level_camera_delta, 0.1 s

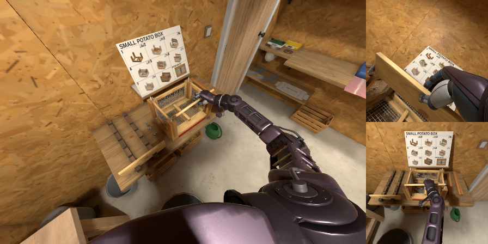R 71 487 486, -56 77 29, -62 -63 47, 6, tips 13 29 104, 18 48 106, 3 47 105, -10 46 102, -23 44 92. Base. Head -11 54. Camera 755, 0 81 58, 100 0 0

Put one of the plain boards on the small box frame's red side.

R501502499500500501494t497533482i498477488m501492496r500497499l502498500 B500500500
